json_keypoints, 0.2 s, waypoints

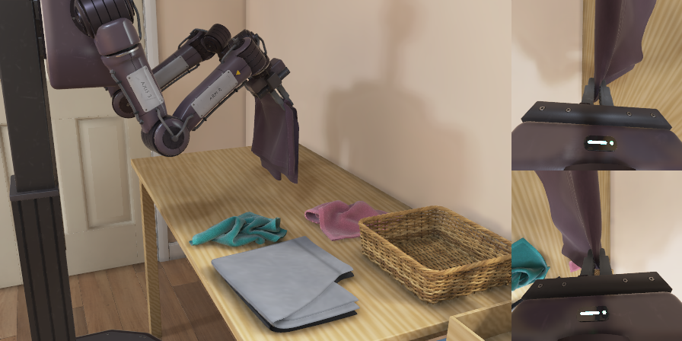R 564 -95 314, 62 1 -79, 79 1 62, 8. L 561 120 314, 61 1 -79, -79 -1 -61, 8. Base. Camera -74 -1414 623, 36 87 -33, 92 -38 1
{"right": {"points": [489.8, -96.0, 408.9, 552.6, -95.2, 305.6, 574.8, -94.8, 323.0]}, "left": {"points": [487.4, 119.0, 408.6, 549.5, 119.6, 305.0, 571.9, 120.0, 322.2]}, "base": [0.0, 0.0, 0.000]}

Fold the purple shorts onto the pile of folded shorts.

{"right": {"points": [489.8, -96.6, 409.0, 553.7, -95.7, 306.7, 573.7, -95.4, 322.3]}, "left": {"points": [487.2, 118.6, 408.8, 550.4, 119.5, 306.0, 570.9, 119.8, 321.9]}, "base": [-7.2, -42.0, 0.007]}
